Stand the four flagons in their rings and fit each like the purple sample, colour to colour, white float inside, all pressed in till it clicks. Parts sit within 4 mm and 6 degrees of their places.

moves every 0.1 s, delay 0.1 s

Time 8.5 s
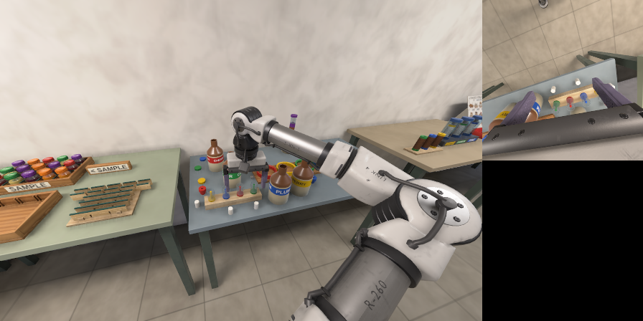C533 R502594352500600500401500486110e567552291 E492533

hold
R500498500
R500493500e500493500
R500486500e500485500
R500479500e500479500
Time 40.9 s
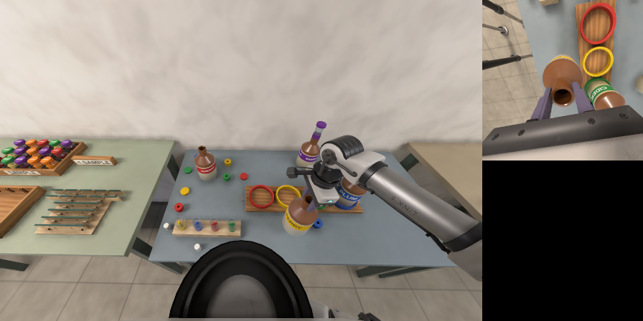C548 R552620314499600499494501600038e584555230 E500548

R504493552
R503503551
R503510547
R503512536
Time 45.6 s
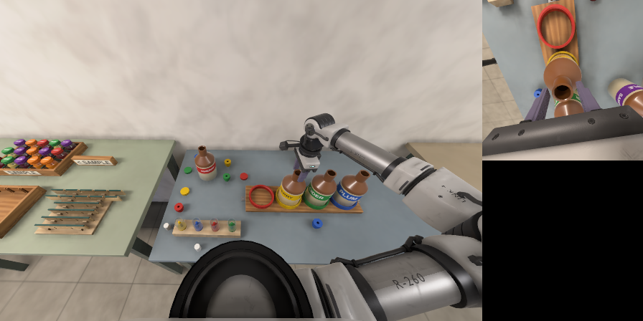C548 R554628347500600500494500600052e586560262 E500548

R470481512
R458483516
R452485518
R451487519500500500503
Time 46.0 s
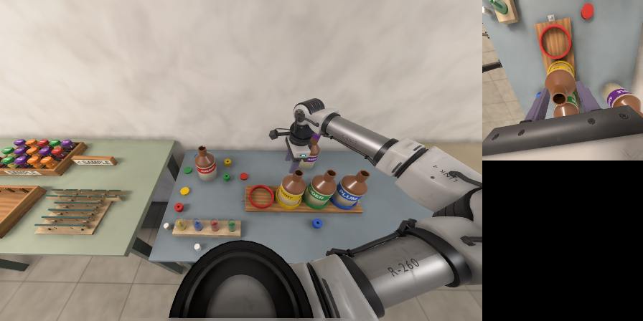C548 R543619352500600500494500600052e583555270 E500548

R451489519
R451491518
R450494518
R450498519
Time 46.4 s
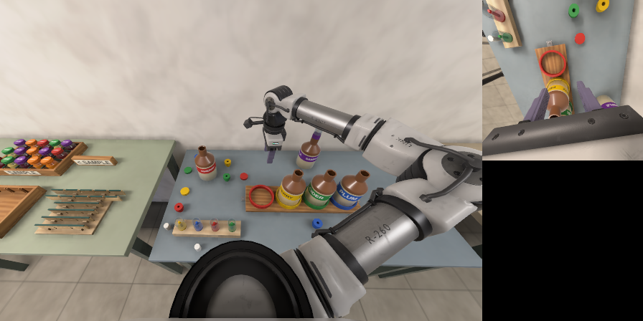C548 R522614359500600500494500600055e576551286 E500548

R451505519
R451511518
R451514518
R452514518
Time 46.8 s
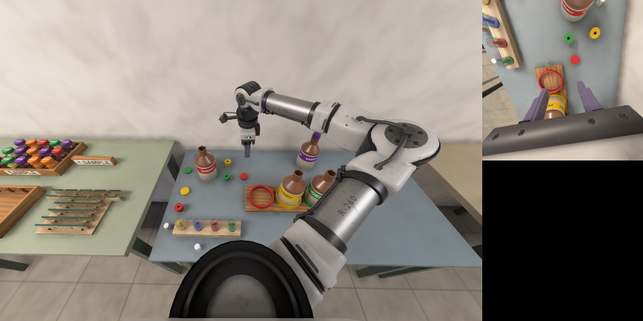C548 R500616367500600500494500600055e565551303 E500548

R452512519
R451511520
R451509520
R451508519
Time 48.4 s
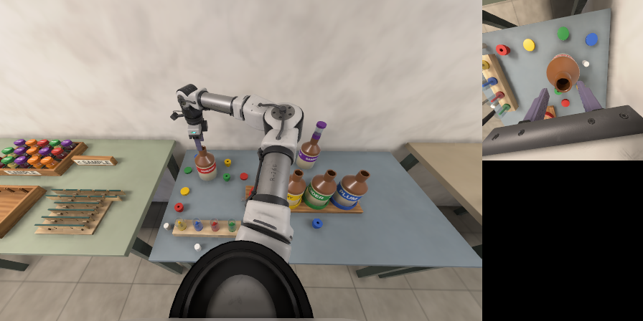C548 R451626386500600500494500600055e524560332 E500548

R500523501
R500521500
R500517500
R500511500
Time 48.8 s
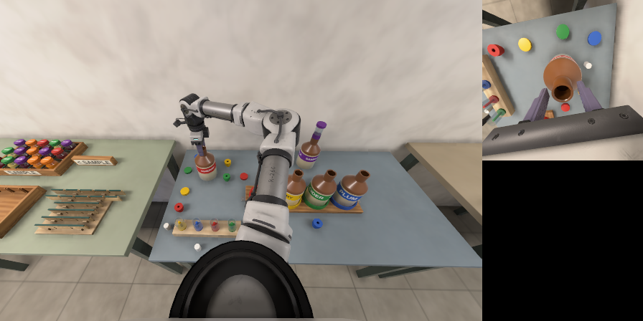C548 R452635386500600500494500600055e524564333 E500548

R500505500
hold
hold
R500500500500500500473
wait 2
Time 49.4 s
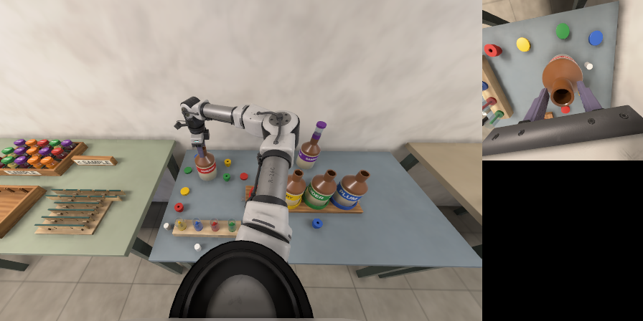C548 R452637387500600500494500600055e524566333 E500548

hold
hold
hold
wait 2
R501488499
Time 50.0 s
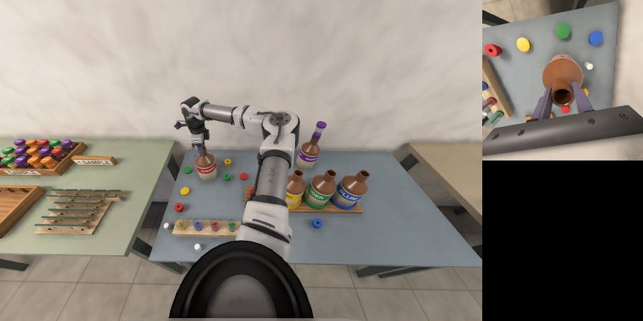C548 R452637386499600500494500600037e524566333 E500548

R504476498
R515463492
R528454484
R539461478
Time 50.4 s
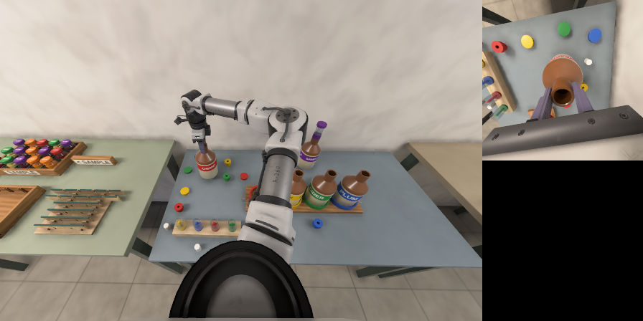C548 R456628384499600500494500600037e528562331 E500548

R543472476
R545481475
R546483474
R546484474
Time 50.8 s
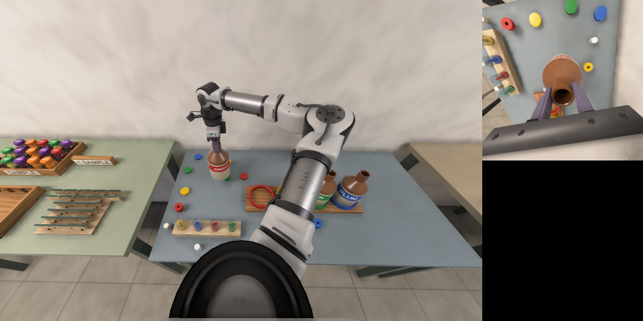C548 R474619374500600500494500600037e545554321 E500548

R546486473
R546491474
R547496474
R547501474
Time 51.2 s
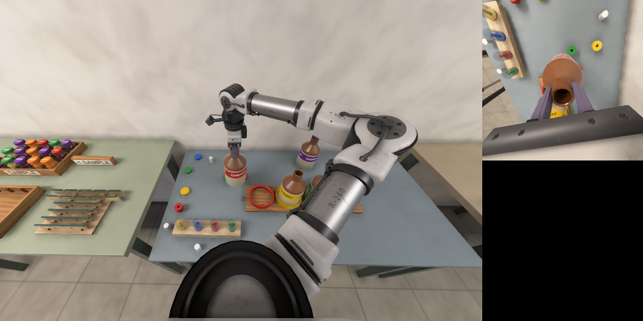C548 R494616363500600500494500600037e562551306 E500548

R546505473
R545507474
R543508476
R534507480
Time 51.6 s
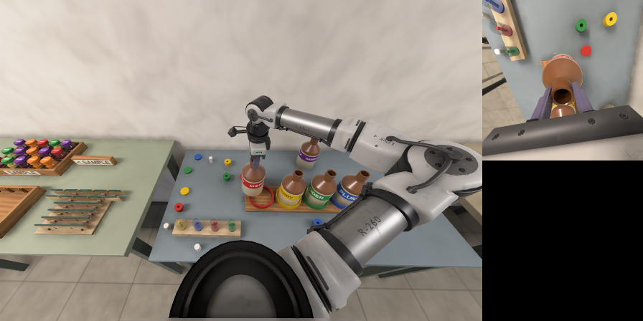C548 R514621352500600500494500600037e575552289 E500548

R523505486
R512501493
hold
hold
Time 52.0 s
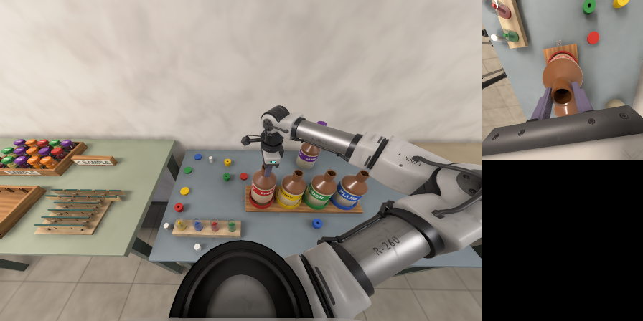C548 R522624347500600500494500600037e580555278 E500548

hold
hold
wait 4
R500498499
R500503498
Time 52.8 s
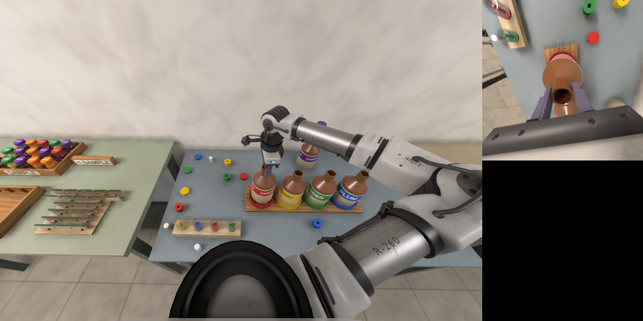C548 R522624347500600500494500600037e580555278 E500548

R500507498
R500508499
R500508499
R500507499
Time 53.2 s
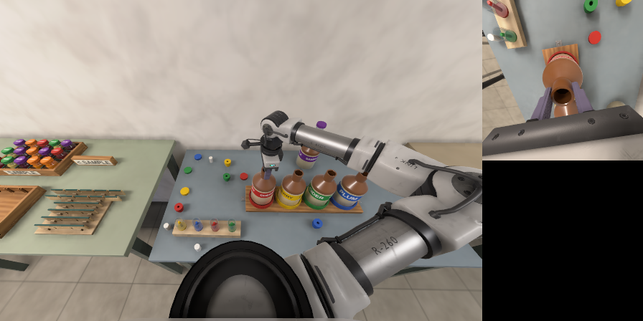C548 R522629347500600500494500600037e581557278 E500548

R500505500
R500503499
R500501499
hold
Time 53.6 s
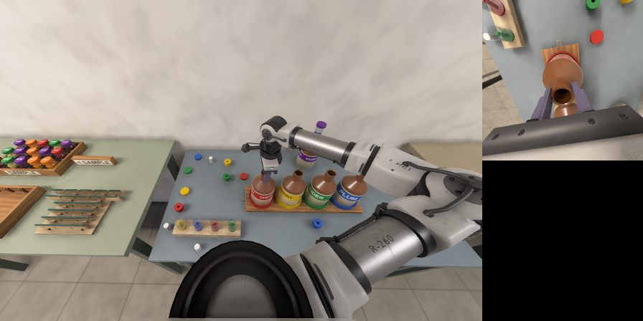C548 R522633347500600500494500600037e581559279 E500548

hold
R500502499500500500515
R500500500
R500499500
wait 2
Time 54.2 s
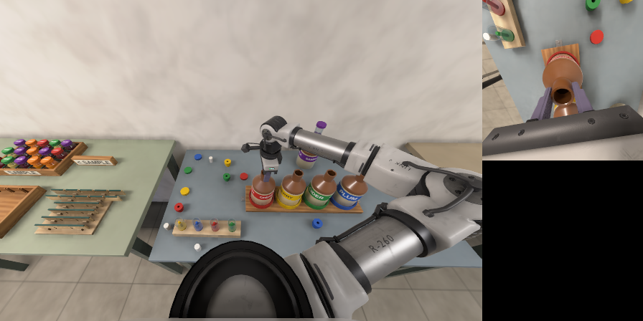C548 R522632347500600500494500600040e581559279 E500548

hold
hold
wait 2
R500488499
R499477500
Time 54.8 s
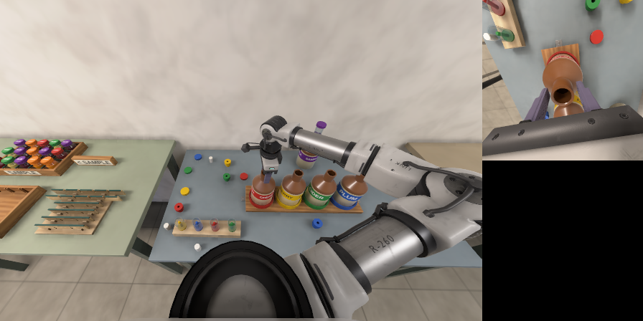C548 R522632347500600500494500600052e581559279 E500548

R494474504
R487478510
R474484518
R463491525
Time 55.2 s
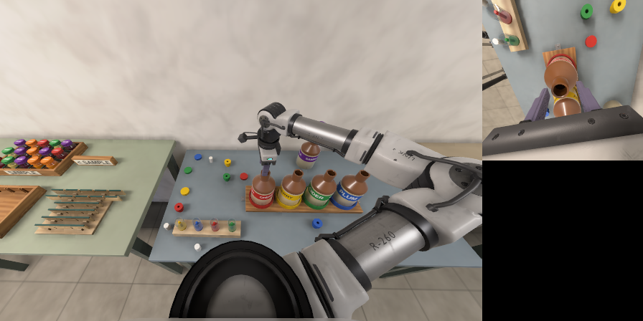C548 R518622350500600500494500600052e579554281 E500548

R459504527
R460517527500500500503
R464528524
R467535522
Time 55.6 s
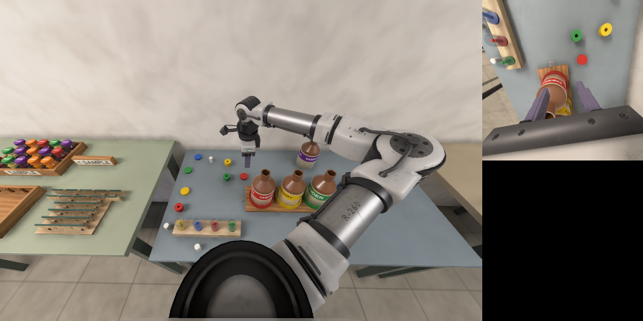C548 R501625361500600500494500600052e569554298 E500548

R470540519
R473543518
R474544517
R474544516
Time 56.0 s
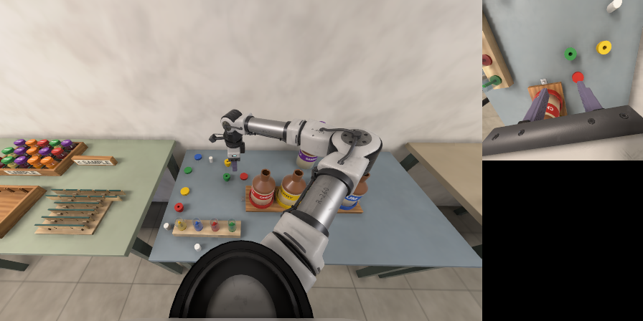C548 R489642369500600499494501600055e560563313 E500548

R476544515
R479543514
R486537510
R494528504
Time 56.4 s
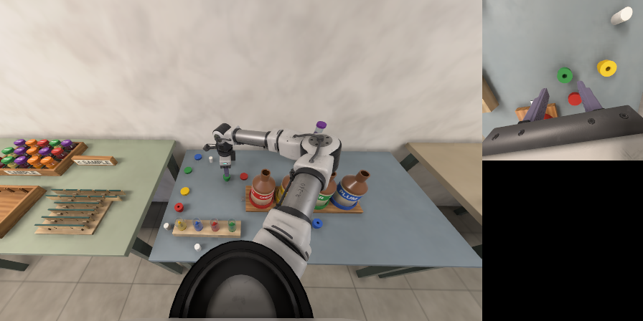C548 R479661376500600500494500600055e549575322 E500548

R499515501
hold
hold
hold
R500506501
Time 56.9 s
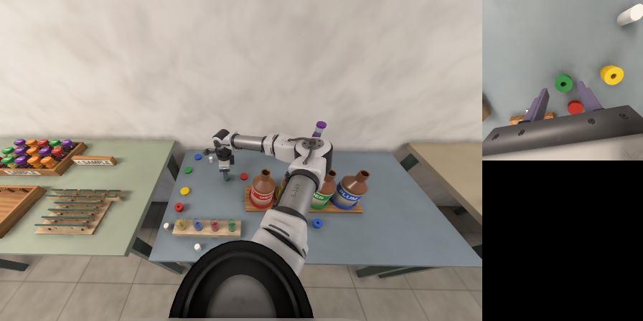C548 R478666376500600500494500600055e547579324 E500548

R500513502
R500516501
R500514500
R500512500
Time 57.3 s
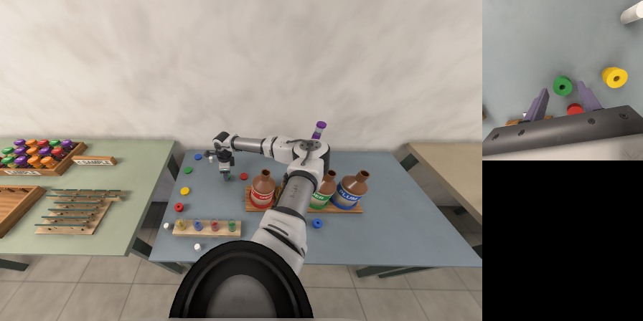C548 R478671377500600500495500600055e546582324 E500548

R500509500
R500505500
hold
hold
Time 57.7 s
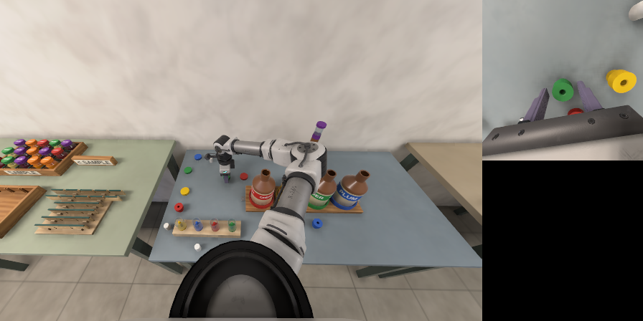C548 R478675377500600500494500600055e546584324 E500548

R500500500500500500472
hold
hold
hold
hold
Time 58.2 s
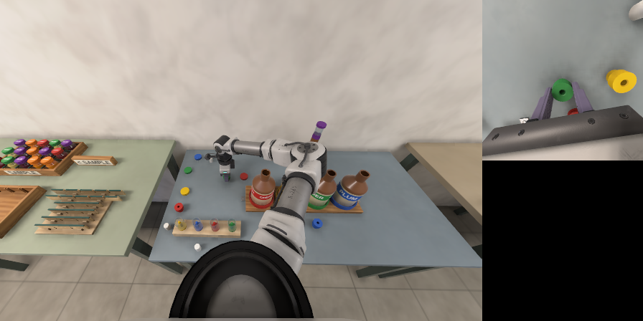C548 R479675377500600500494500600037e546584324 E500548

hold
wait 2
R502492500
R508484499
R521478498
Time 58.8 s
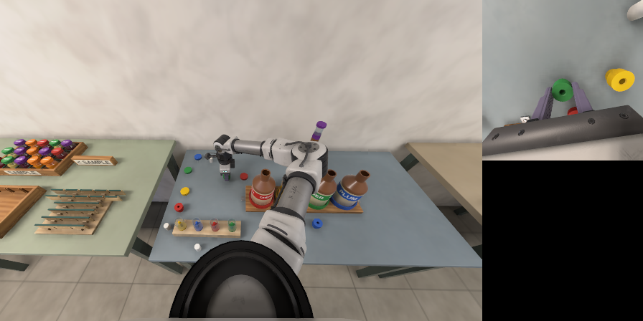C548 R479672377500600500494500600036e546583324 E500548

R534476497
R541473496
R544470495
R544468494
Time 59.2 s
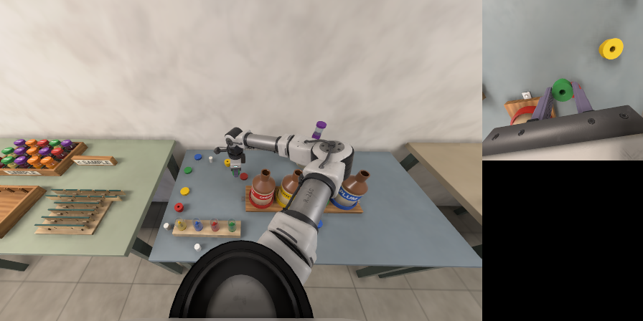C548 R493662375500600500494500600036e555576318 E500548

R543467494
R542466494
R541465493
R540463493
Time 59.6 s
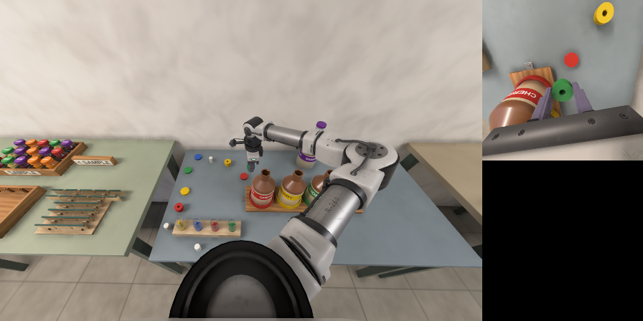C548 R512647373500600500494500600036e567567306 E500548

R539462492
R539463491
R539463490
R539464488
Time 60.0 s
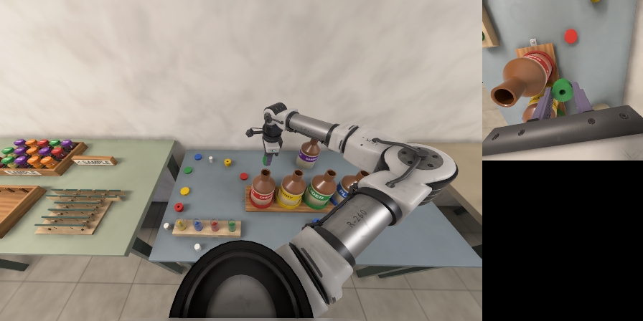C548 R529631369500600500494500600036e574558293 E500548

R539465486
R541469484
R544474483
R547481481
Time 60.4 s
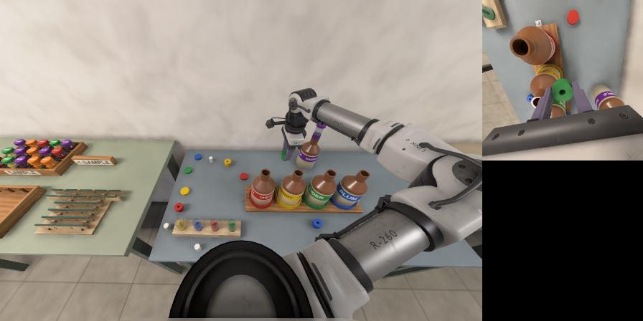C548 R546617363500600500494500600036e579552280 E500548

R549487480
R550495479
R550500479
R550505480
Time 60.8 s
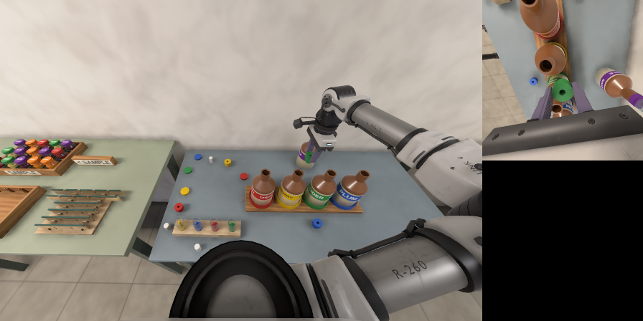C548 R567613355500600500494500600036e583550267 E500548

R548509481
R539511485
R527511490
R514507495
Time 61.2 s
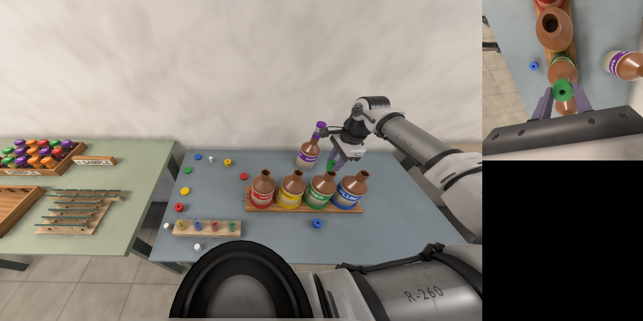C548 R585616348499600500494500600036e585554257 E500548

hold
hold
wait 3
R500500501
hold
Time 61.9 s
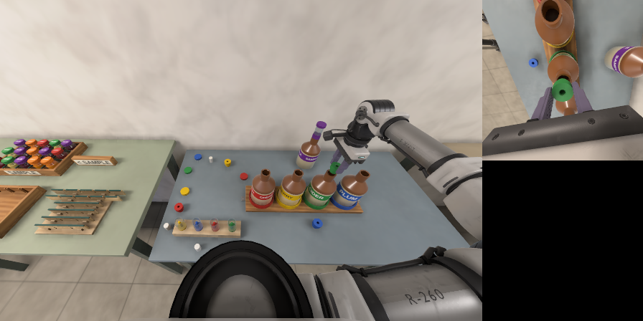C548 R587617347500600500494500600036e586555256 E500548

hold
hold
R499504501
R499508501
R500511501
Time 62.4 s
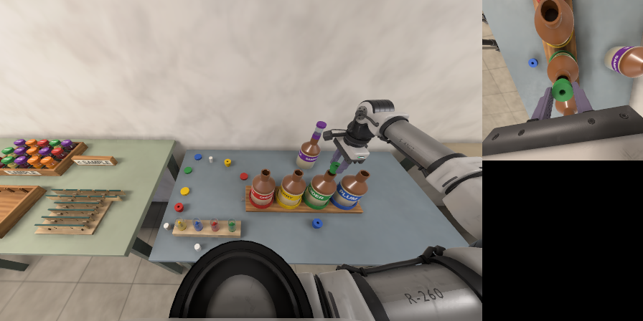C548 R587618347500600500494500600036e586555256 E500548

R500512500
R500513500
R500513500
R500513500
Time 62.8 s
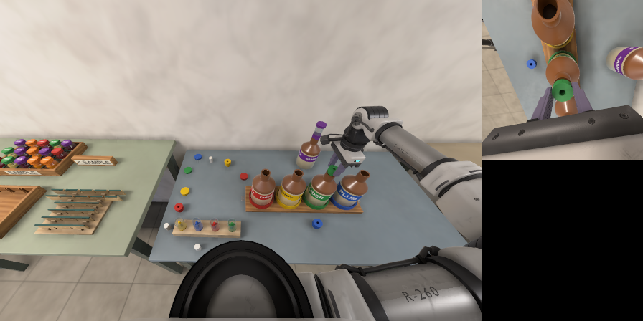C548 R587623347500600500494500600036e586558257 E500548

R500513500
R500517500
R500521500
R500521500
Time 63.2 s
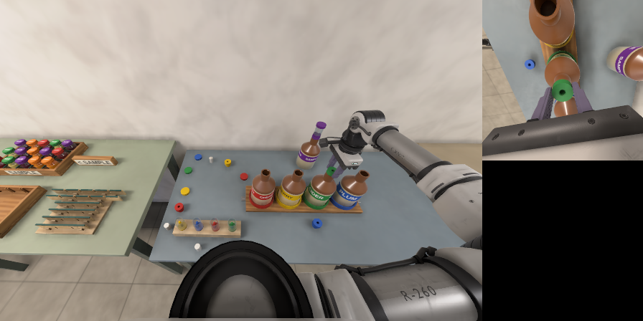C548 R588625348500600501494499600036e587559258 E500548

hold
hold
R500509500
R500501500500501501515
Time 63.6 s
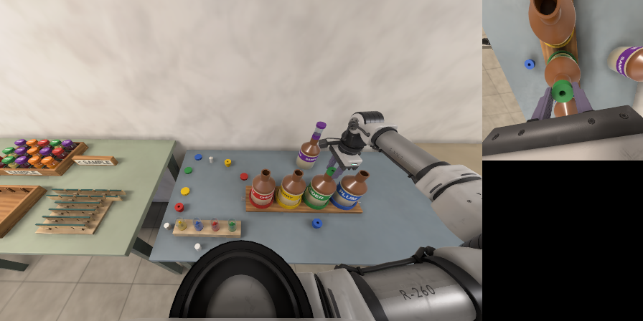C548 R588626348501600501494500600036e587560258 E500548

R500499500
hold
hold
hold
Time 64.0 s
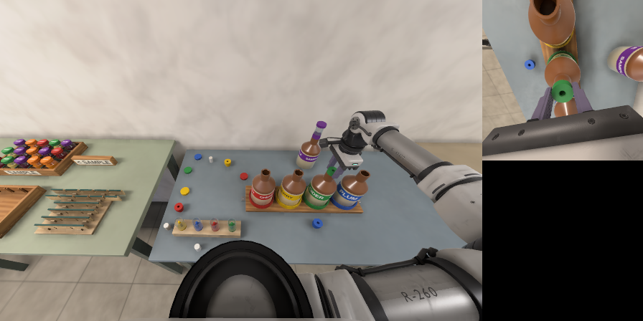C548 R587626347500600500495500600039e587559256 E500548

hold
hold
hold
R499491499
R498481497
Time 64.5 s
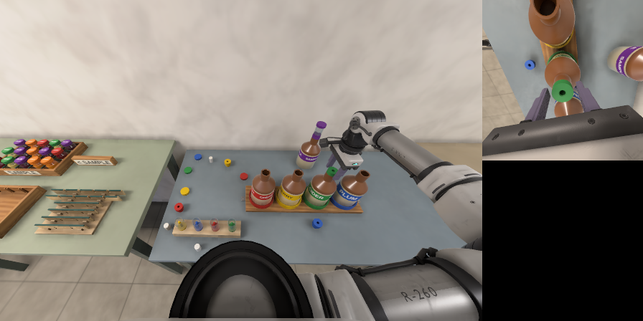C548 R587626347500600501495499600051e587559256 E500548

R494476486
R490479473
R488492462
R487508457500500500503
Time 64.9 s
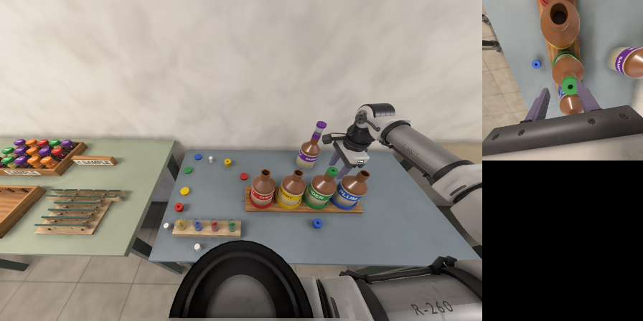C548 R585617341500600501495499600051e586554250 E500548

R490526461
R493539469
R496547476
R498549481
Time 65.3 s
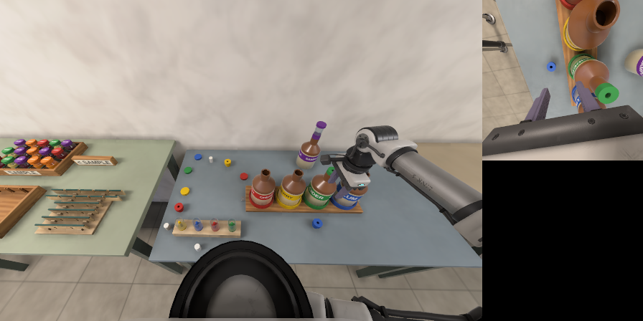C548 R581626325500600501495499600052e586557235 E500548

R499550485
R499551487
R499552489
R499549491
